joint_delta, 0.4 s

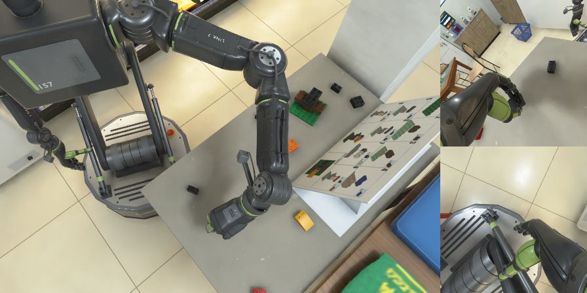R joints -46 13 -6 77 -133 23 -129, 9 -187 380, 2 78 -63, 27 -61 -74, 96, tips 15 -12 123, 21 106 124, 4 106 125, -13 107 122, -28 104 102. L joints 72 57 -79 77 116 -69 -71, 504 287 790, 1 0 -100, -13 99 0, 26, tips 15 -26 124, 24 -67 125, 6 -67 125, -10 -41 57, -21 -40 52. Torso joints 314. Base. Camera 650 244 1624, -39 10 -92, 29 96 -2

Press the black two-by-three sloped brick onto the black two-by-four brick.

Rt500500500i500500500r500500500 L518545509560486518588485t502479493i499510497m500512496r500498498l500498499 B500500500
